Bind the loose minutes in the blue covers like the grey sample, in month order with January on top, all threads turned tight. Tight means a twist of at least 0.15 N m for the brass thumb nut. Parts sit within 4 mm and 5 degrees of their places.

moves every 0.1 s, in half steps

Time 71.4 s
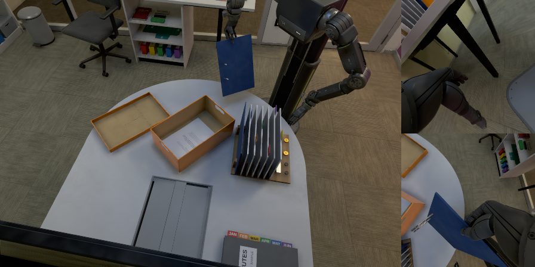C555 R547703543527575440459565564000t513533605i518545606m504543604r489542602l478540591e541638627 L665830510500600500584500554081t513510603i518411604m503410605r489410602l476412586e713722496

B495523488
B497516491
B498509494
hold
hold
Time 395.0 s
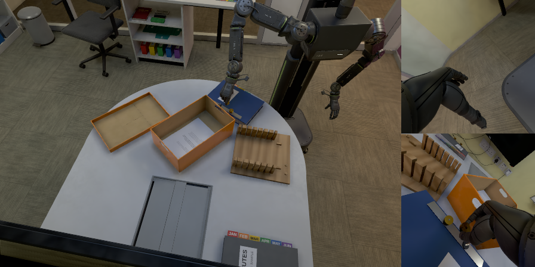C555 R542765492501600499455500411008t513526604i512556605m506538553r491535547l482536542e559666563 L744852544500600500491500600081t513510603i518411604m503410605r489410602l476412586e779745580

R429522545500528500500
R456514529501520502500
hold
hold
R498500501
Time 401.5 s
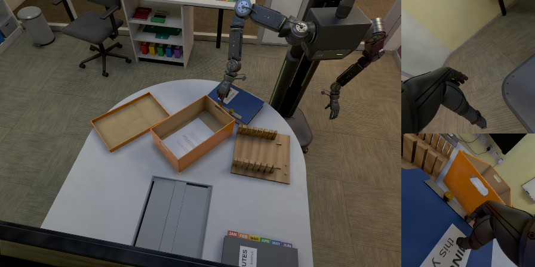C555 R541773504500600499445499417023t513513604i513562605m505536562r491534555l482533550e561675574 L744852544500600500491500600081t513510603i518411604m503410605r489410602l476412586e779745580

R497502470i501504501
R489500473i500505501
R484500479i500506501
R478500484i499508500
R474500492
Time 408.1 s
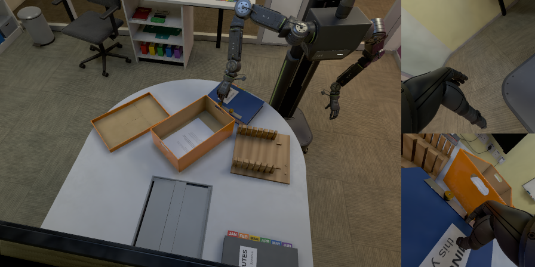C555 R541773504500600500445500416022t513513604i514561605m505536562r491534555l482533550e561675574 L744852544500600500491500600081t513510603i518411604m503410605r489410602l476412586e779745580

R508500474i499505500
R499500473i499505500
R490500475i499506500
R483500478i499508501
R477500483i499509501
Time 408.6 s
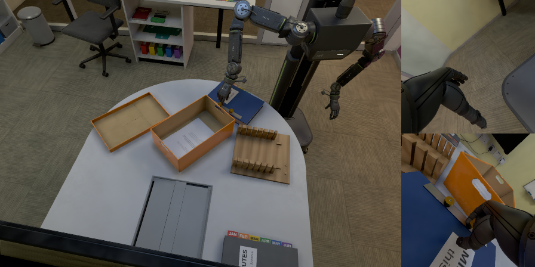C555 R541773499500600500445500416023t513513604i514562605m505536562r491534555l482533550e560676571 L744852544500600500491500600081t513510603i518411604m503410605r489410602l476412586e779745580

R471500492i498509500
R471500502i498508500
R473500511
R481500517
R489498521i500497500
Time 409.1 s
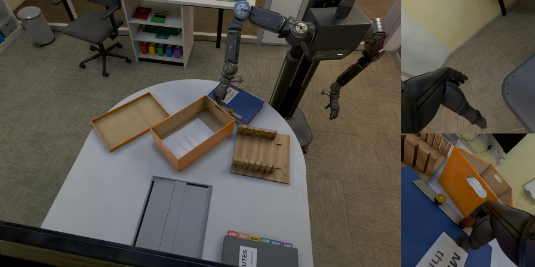C555 R536773500500600500445500416028t513513604i512571605m505536562r491534555l482533550e559675569 L744852544500600500491500600081t513510603i518411604m503410605r489410602l476412586e779745580

R496498524i501495500
R501498524i501494500
R508500524i501494500
R517500522i501493500
R523498517i501492499
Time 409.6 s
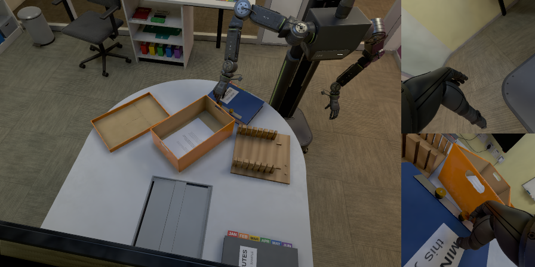C555 R536774504500600500445500417027t513513604i511570605m505536562r491534555l482533550e561675572 L744852544500600500491500600081t513510603i518411604m503410605r489410602l476412586e779745580

R530498510i502491499
R533498500i502492499
R531498488i502495500
R525500480
R516500475i500502501
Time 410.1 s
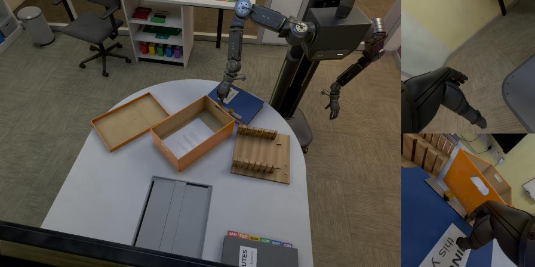C555 R541773504500600500445500416022t513513604i514560605m505536562r491534555l482533550e561676575 L744852544500600500491500600081t513510603i518411604m503410605r489410602l476412586e779745580

R508500474i499504501
R499500473i499506501
R490500475i499506500
R483500478i499507500
R477500483i498509500
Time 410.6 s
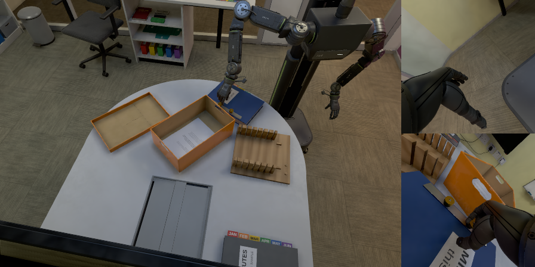C555 R541773499500600500445500416023t513513604i514562605m505536562r491534555l482533550e560676571 L744852544500600500491500600081t513510603i518411604m503410605r489410602l476412586e779745580

R473500491i498509500
R471500502i498508500
R473500511i498505500
R481500517i498501500
R487498520i500497500
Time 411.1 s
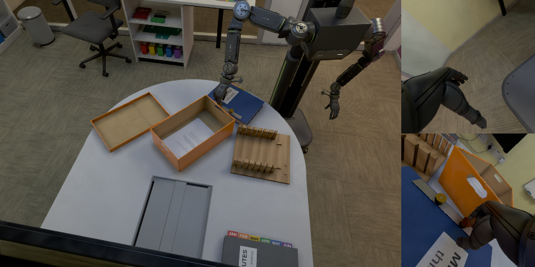C555 R536774500500600500445500416028t513513604i511571605m505536562r491534555l482533550e559675569 L744852544500600500491500600081t513510603i518411604m503410605r489410602l476412586e779745580

R496498524i501495500
R501498524i501495500
R508498524i501494500
R517498522i501493500
R523498517i502492500
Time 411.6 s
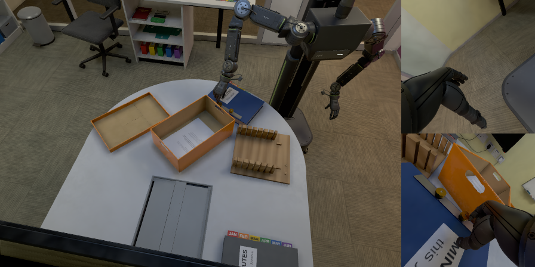C555 R536774504500600500445500417027t513513604i511570605m505536562r491534555l482533550e561675572 L744852544500600500491500600081t513510603i518411604m503410605r489410602l476412586e779745580

R530498510i502492500
R533498500i502492500
R531500488
R525500480
R516500475i500501500
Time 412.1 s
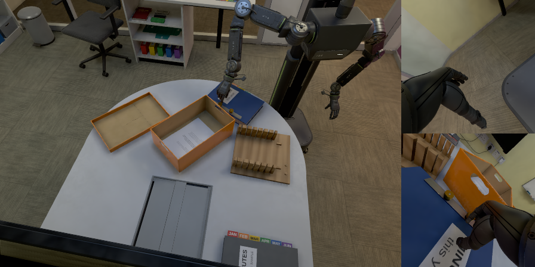C555 R541773504500600500445500416023t513513604i513561605m505536562r491534555l482533550e561676575 L744852544500600500491500600081t513510603i518411604m503410605r489410602l476412586e779745580

R508500474i500504500
R499500473i499506500
R490500475i499506500
R483500478i499507501
R478500484i499509501
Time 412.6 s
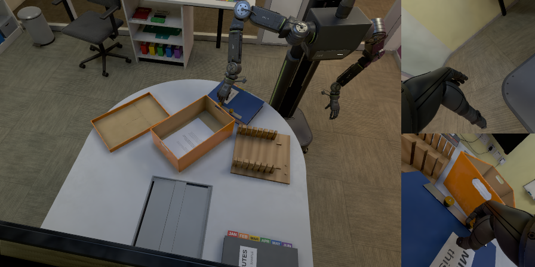C555 R541773499500600500445500416023t513513604i514562605m505536562r491534555l482533550e560676571 L744852544500600500491500600081t513510603i518411604m503410605r489410602l476412586e779745580

R474500492i498509501
R472500499i498508500
R478500504
Ri498501499
R497498502i500497500
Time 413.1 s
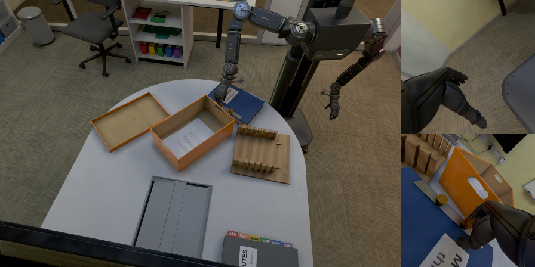C555 R536774499500600500445500416027t513513604i512570605m505536562r491534555l482533550e559676569 L744852544500600500491500600081t513510603i518411604m503410605r489410602l476412586e779745580

Ri501496500
Ri501495500
Ri501495500
hold
R498498507i501495500
R493500513i500494500
R493500520
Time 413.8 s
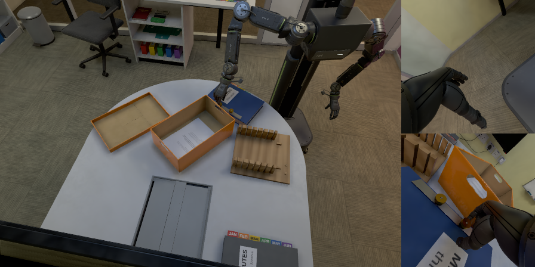C555 R536774500500600500445500416027t513513604i513569606m505536562r491534555l482533550e559676569 L744852544500600500491500600081t513510603i518411604m503410605r489410602l476412586e779745580

R494500525i500493499
R501500527i500492499
R508498527
R518498524i501491499
R526498518
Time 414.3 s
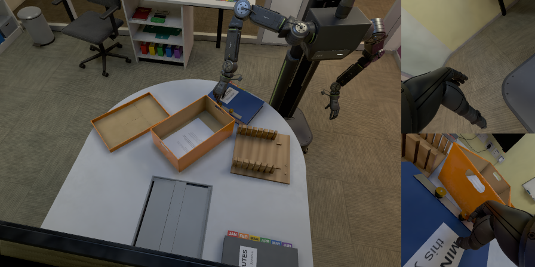C555 R536774505500600500445500417025t513513604i512565605m505536562r491534555l482533550e561675573 L744852544500600500491500600081t513510603i518411604m503410605r489410602l476412586e779745580

R530498510
R533498500
R530498490i501498500
R524500482i500502501
R514500476i500505501
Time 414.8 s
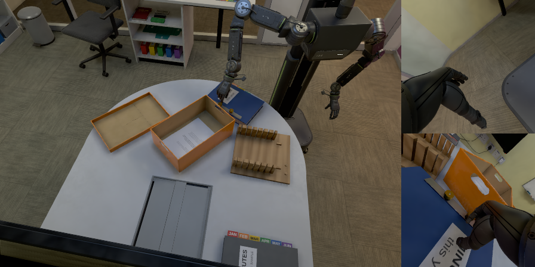C555 R541774504500600500445500416022t513513604i513561605m505536562r491534555l482533550e561676575 L744852544500600500491500600081t513510603i518411604m503410605r489410602l476412586e779745580

R506500472
R499500473i499505500
R492500473i499507500
R483500475i499508501
R476500476i499510501
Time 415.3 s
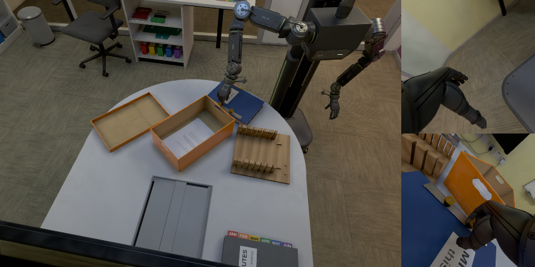C555 R541774499500600500445500416023t513513604i514562605m505536562r491534555l482533550e560677571 L744852544500600500491500600081t513510603i518411604m503410605r489410602l476412586e779745580

R466500478i498510501
R461500482i498507500
R467498487i499501500
Ri500496500
hold
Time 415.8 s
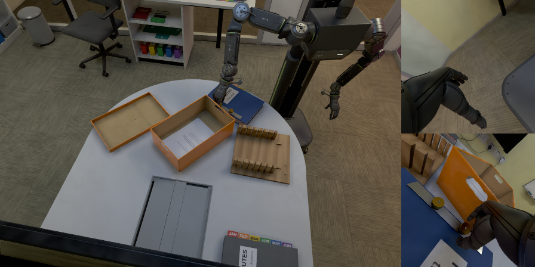C555 R535774496500600500445500416026t513513604i512568606m505536562r491534555l482533550e558676566 L744852544500600500491500600081t513510603i518411604m503410605r489410602l476412586e779745580

hold
hold
R502486499i501499499
R502472499
R503462500i500499500
R502462499
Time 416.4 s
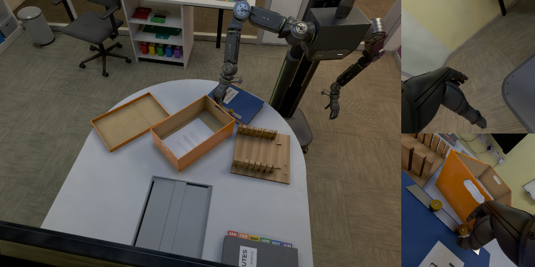C555 R534771496500600500445500416025t513513604i513566605m505536562r491534555l482533550e559673566 L744852544500600500491500600081t513510603i518411604m503410605r489410602l476412586e779745580

R502472499
R502484499
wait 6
R501498502
hold
hold
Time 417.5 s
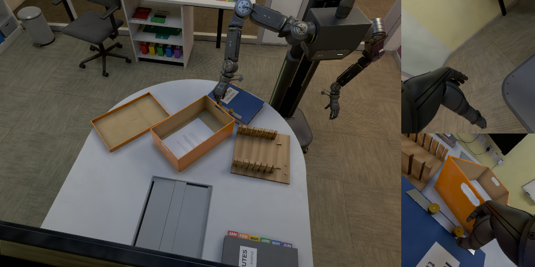C555 R535767496500600500445500416025t513513604i512566606m505536562r491534555l482533550e559670567 L744852544500600500491500600081t513510603i518411604m503410605r489410602l476412586e779745580

hold
R500500500
Rt500497501i501504501m500500504
Rt500490501i501509501m499504519
Rt500483500i503515500m499524537
Rt500481498i505518498m501544536
Rt500486498i503511499m502544522
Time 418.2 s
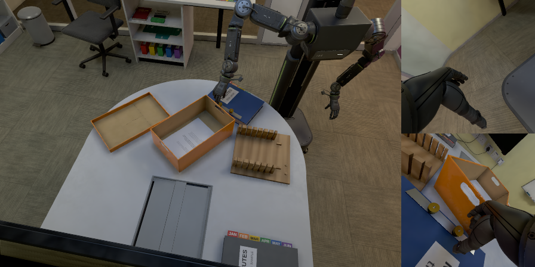C555 R534767496500600500445500416060t513497605i516582606m505557599r491534555l482533550e559670567 L744852544500600500491500600081t513510603i518411604m503410605r489410602l476412586e779745580

Ri504507498m501531506
Rm500515500
hold
Rt500502501i501499500m500497500
Rt500508501i500493500m500490500
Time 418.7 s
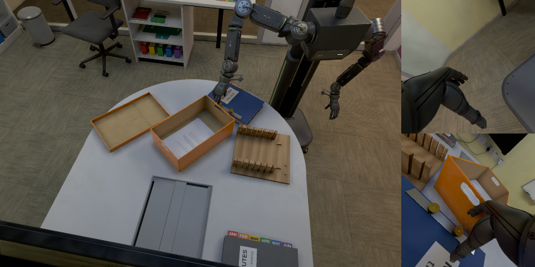C555 R534767496500600500445500416080t512490603i520585606m505588605r491534555l482533550e559670567 L744852544500600500491500600081t513510603i518411604m503410605r489410602l476412586e779745580

Rt500511501i500491500m500488500
Rt500511501i500493499m500488500
Ri500492499m500488500
Rt500504499i500490500m500488500
Rt500504498i500489500m500490500
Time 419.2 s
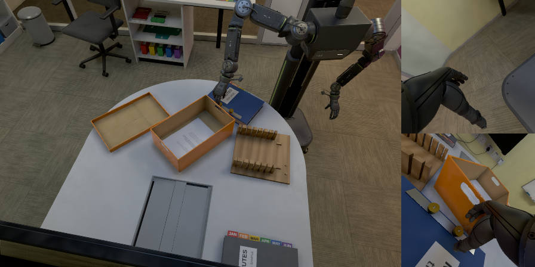C555 R534767496500600500445500416053t513504605i520570605m505568605r491534555l482533550e559670567 L744852544500600500491500600081t513510603i518411604m503410605r489410602l476412586e779745580

Rt500507499i500495500m500495500
Rt500510500i500495500m500497500
Rt500502500m500498500
Rt501511499i500491499m500493498r500500499l500500499
Rt500503500i500499500m500499500r500499500l500499500
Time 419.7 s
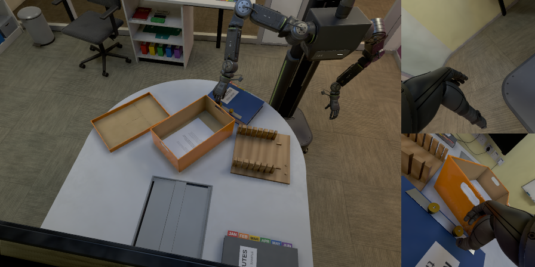C555 R534767496500600500445500416035t513513605i520560605m505560605r492534555l482533550e559670567 L744852544500600500491500600081t513510603i518411604m503410605r489410602l476412586e779745580

Ri500501500
Rt500501500m500503501r500500501
R502498499500498500500l501500500
R502498499500490500500
R502500499500480500500
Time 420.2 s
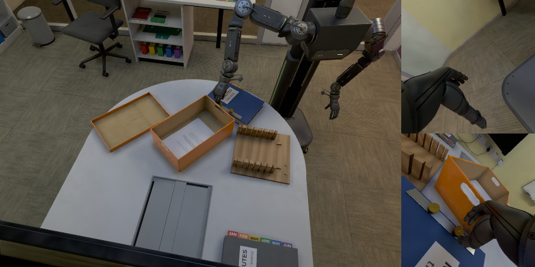C555 R534767496500600500446500416032t513517604i520561605m505561605r492534556l482532550e559670566 L744852544500600500491500600081t513510603i518411604m503410605r489410602l476412586e779745580

R503502500500470500500
R503502500500460500500
R503502500500454500500
R502502499500452500500
R502502499500450500500
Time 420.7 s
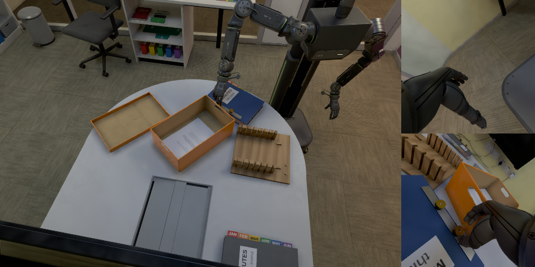C555 R534768496500600500469500405032t513517604i520561605m505561605r492534556l482532550e559667562 L744852544500600500491500600081t513510603i518411604m503410605r489410602l476412586e779745580

R502502499500450500500
R502502499500450500500
R502504499500452500500
R502508499500456500500
R503516500500464500500
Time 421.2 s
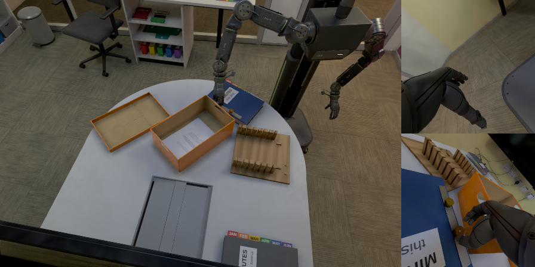C555 R534769496500600500501500400032t513517604i520561605m505561605r492534556l482532550e558666555 L744852544500600500491500600081t513510603i518411604m503410605r489410602l476412586e779745580

R502526499500474500500
R500532500
R502526499
hold
hold
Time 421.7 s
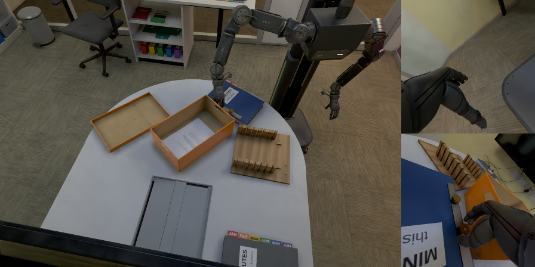C555 R534774496500600500513500401032t513517604i520561605m505561605r492534556l482532550e556670552 L744852544500600500491500600081t513510603i518411604m503410605r489410602l476412586e779745580

R501500502
hold
hold
Rt500502500i500497500m500497500
R501500502t500508500i500491500m500491500
Ri500493500m500493500
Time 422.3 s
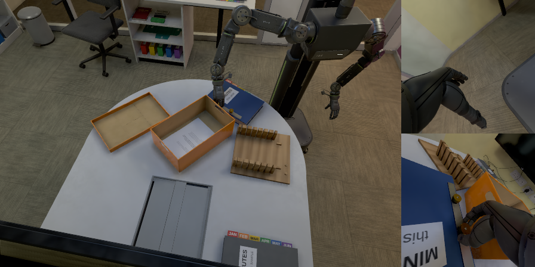C555 R534774496500600500513500401022t513521604i520556606m505556606r492534556l482532550e556670552 L744852544500600500491500600081t513510603i518411604m503410605r489410602l476412586e779745580

Rt500509499i500496499m500496499r500500499l500501499
Rt501519494i499491497m500492496r500500497l500500498
Rt503528488i498486495m499486494
Rt503528487i498486494m499486493r500500498l501500498
Rt503528487i498485494m499485493r500500498l501500498
Rr500500498
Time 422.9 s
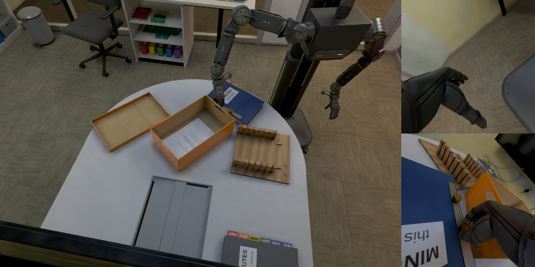C555 R534774496500600500513500401014t513526604i520553604m504553604r492534552l483533547e556670552 L744852544500600500491500600081t513510603i518411604m503410605r489410602l476412586e779745580

Ri498486495m500486494r500500498l500500498
Rr500500498l500500498
R502498499500502500500
R502498499500512500500t502528487r500500498l500501498
R502498499500522500500
R502498499500530500500
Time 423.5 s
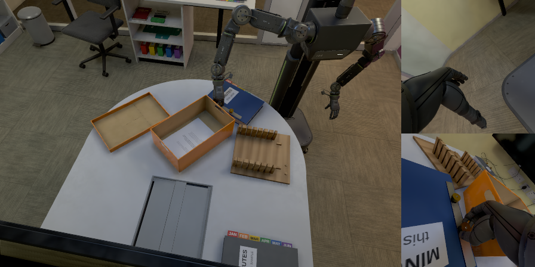C555 R534774496500600500506500400014t513526604i521553605m505553605r492534549l482534544e556670553 L744852544500600500491500600081t513510603i518411604m503410605r489410602l476412586e779745580

R502498499500534500500r500501499l500501499
R502498499500534500500
R502498499500534500500
R502498499500536500500
R502498499500536500500r500501499
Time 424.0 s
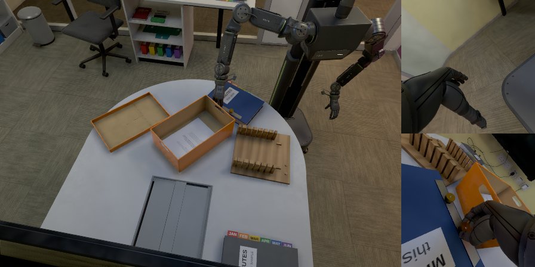C555 R534774496500600500483500401014t513526604i521553605m505553605r492535548l482534543e557671558 L744852544500600500491500600081t513510603i518411604m503410605r489410602l476412586e779745580

R502498499500536500500
R499498498500536500500
R500498500500536500500
R500498500500536500500
R499498498500536500500
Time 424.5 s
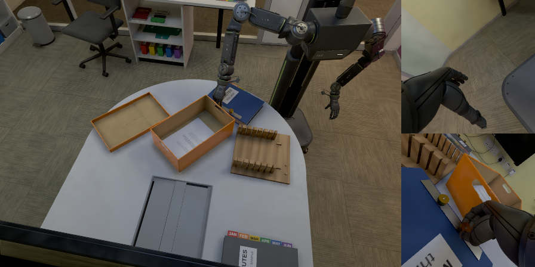C555 R534774496500600500460500408014t513526604i521553605m505553605r492535547l482535543e558675565 L744852544500600500491500600081t513510603i518411604m503410605r489410602l476412586e779745580

R499498498500536500500
R499498498500536500500
R499498498500536500500
R499498498500536500500e503522513
R500498500500536500500
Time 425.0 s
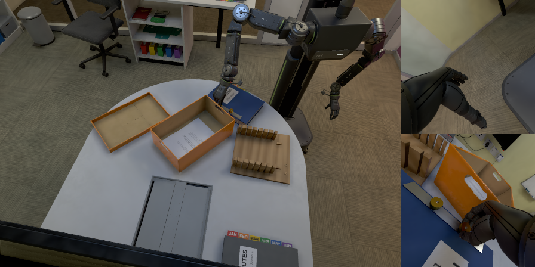C555 R535774496500600500440500420014t513526604i521553605m505553605r492535547l482535543e559680570 L744852544500600500491500600081t513510603i518411604m503410605r489410602l476412586e779745580

R499498498501536502500
R497498500501536502500
R497498500501536502500
R498498501500536500500
R498498501498536501500
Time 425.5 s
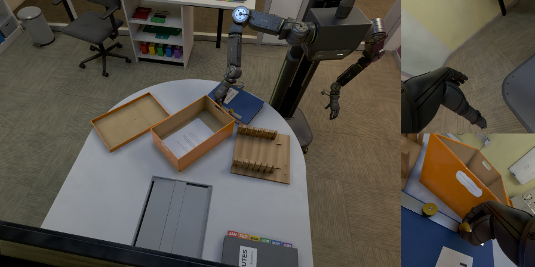C555 R535774496500600500423500437014t513526604i521553605m505553605r492535547l482535543e559684571 L744852544500600500491500600081t513510603i518411604m503410605r489410602l476412586e779745580

R498498501498536501500
R497498500500536500500t504528487i496485494m500488494r499501499l500501500
R497498500500536500500
R498498501500536500500
R498498501501536502500
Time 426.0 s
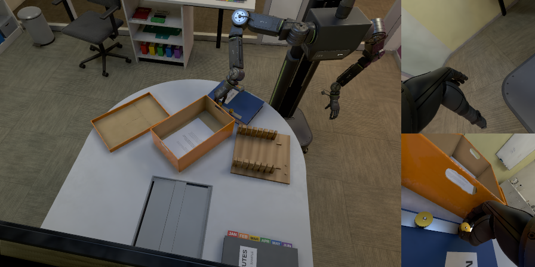C555 R534774496500600500410500457015t514525604i519553605m505553604r491536547l482535543e558687569 L744852544500600500491500600081t513510603i518411604m503410605r489410602l476412586e779745580

R498498501501536502500
R498498501501536502500
R498498501500536500500
R498498501500536500500e495516484
R498498501500536500500
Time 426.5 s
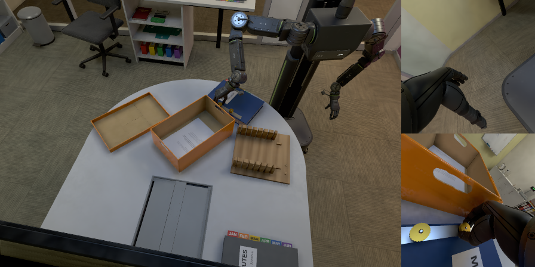C555 R534774496500600500402500479015t515525604i518553605m505553604r491536547l482535543e557689566 L744852544500600500491500600081t513510603i518411604m503410605r489410602l476412586e779745580

R498498501501536502500
R500498503501536502500t501529486i499485495m500488495e492502473
R500498503501536502500e490494467
R500498503500536500500e489486463
R498498501500534500500e489486463
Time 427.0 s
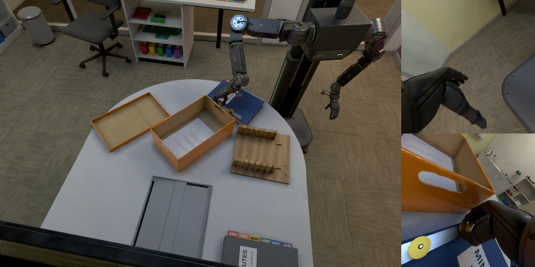C555 R535774496500600500400500502014t514526604i520553605m505552605r491536547l482535543e555690560 L744852544500600500491500600081t513510603i518411604m503410605r489410602l476412586e779745580

R498498501500526500500
Rt502528487m500489495
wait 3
Rt502521492i498490497m500492497
Rt500508498i499496499m500497499
Rt500499500i500501500m500501500
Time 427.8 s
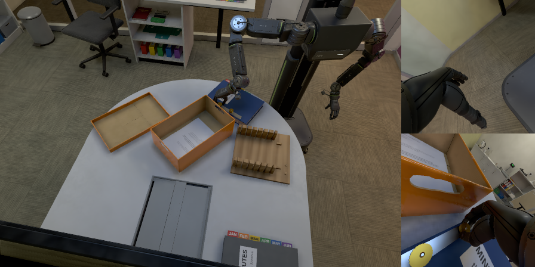C555 R534774496500600500401500511016t512525604i520553605m505553605r491536547l482535543e555688557 L744852544500600500491500600081t513510603i518411604m503410605r489410602l476412586e779745580

Rt500499500i500501500
Rt500499500i500502500m500502500
Rt500499500i500502500m500502500
Rt500496500i500506500m500506500r500499501l500499501
Rt500494500i500506500m500506500l500500502
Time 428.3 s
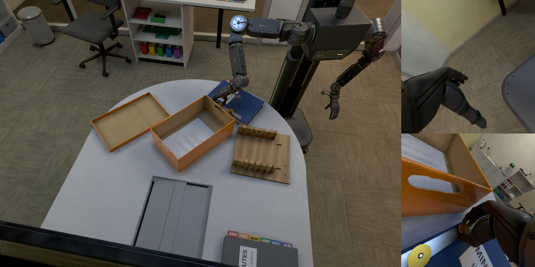C555 R534774497500600500401500512023t513521604i520557605m505557605r491536547l481535543e555688557 L744852544500600500491500600081t513510603i518411604m503410605r489410602l476412586e779745580

Rr500498505l500499503
Rt500498500r500499503l501498505
R501498502500498500500r500499506
R501498502500486500500l500500502
R500498500500472500500l500500501
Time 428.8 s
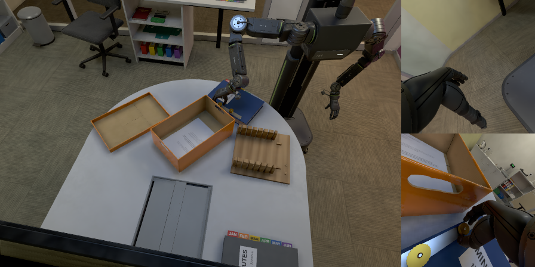C555 R534774497500600500401500510032t512517604i520561605m505561605r491534554l482533548e555688558 L744852544500600500491500600081t513510603i518411604m503410605r489410602l476412586e779745580

R502498499500460500500r500500502l500500501
R503498500501454502500
R503498500500450500500
R502498499500448500500l501500501
R502498499498448501500
